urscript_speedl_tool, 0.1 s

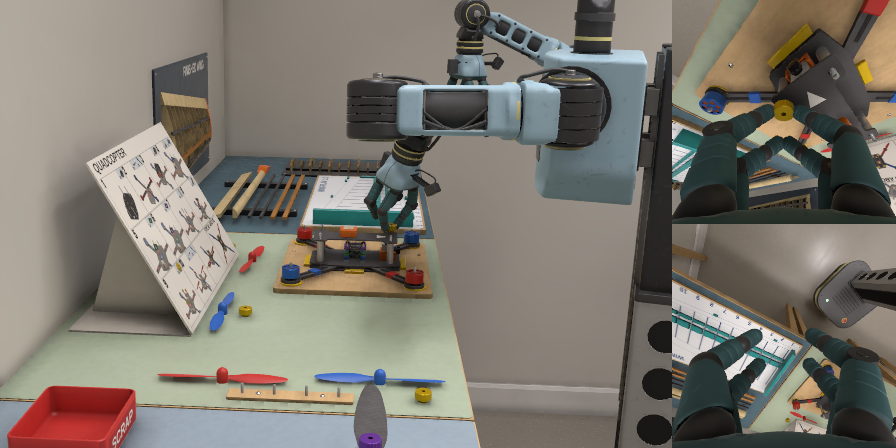R 299 255 1961, 0 100 0, 45 0 -89, 42, tips 19 -29 131, 19 29 131, -19 29 131, -19 -29 131. L 103 418 1626, -25 94 25, -71 0 -71, 16, tips 18 16 130, 19 -16 131, -19 -6 128, -19 5 127. Base. Camera 509, 1 26 97, 100 -2 0

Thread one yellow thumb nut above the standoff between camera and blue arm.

speedl(in_tool([0.000, 0.000, 0.000, 0.00, 0.00, 0.00]), a=5) # right
rq_move(159) # right
set_thumb([0.000, 0.000, 0.000]) # right
set_index([0.000, 0.000, 0.000]) # right
set_middle([0.000, 0.000, 0.000]) # right
set_ring([0.000, 0.000, 0.000]) # right
speedl(in_tool([0.000, 0.000, 0.000, 0.00, 0.00, 0.00]), a=5) # left
rq_move(253) # left
set_thumb([0.000, 0.000, 0.000]) # left
set_index([0.000, 0.000, 0.000]) # left
set_middle([0.000, 0.000, 0.000]) # left
set_ring([0.000, 0.000, 0.000]) # left
set_base([0.000, 0.000, 0.00])
